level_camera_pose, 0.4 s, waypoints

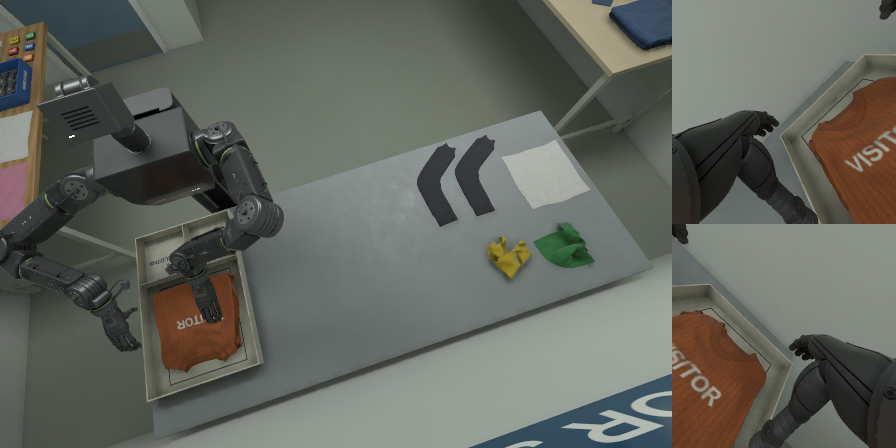R -711 986 29, 4 99 -9, 37 -10 -92, 81, tips 13 -23 96, 18 101 97, 3 102 98, -10 102 95, -24 99 77. L -474 985 106, 3 99 -10, -24 11 97, 81, tips 12 23 96, 18 -101 97, 3 -102 98, -11 -102 95, -24 -98 78. Base. Camera 1187, -6 93 35, 100 7 0
R322746257504599491537490408081t500500500i500500500m500500500r500500500l500500500 L382746276503599490476511597081t500500500i500500500m500500500r500500500l500500500 B500500500

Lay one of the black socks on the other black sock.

R323746257504599491537490408081 L382746277503599490476511597081l500499499 B492548505
